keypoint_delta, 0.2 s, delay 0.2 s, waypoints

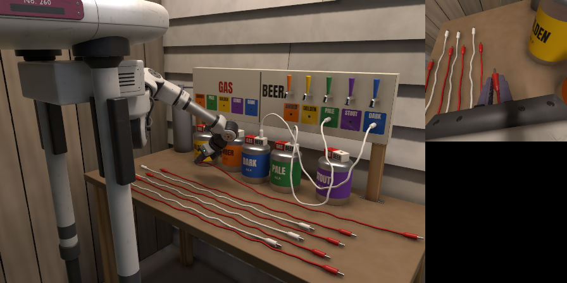R -66 460 1346, -58 69 44, 61 2 79, 13. Base. Camera 539, 0 27 96, 100 1 0

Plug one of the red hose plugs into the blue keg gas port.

R473365550602570430586570410 B500500500
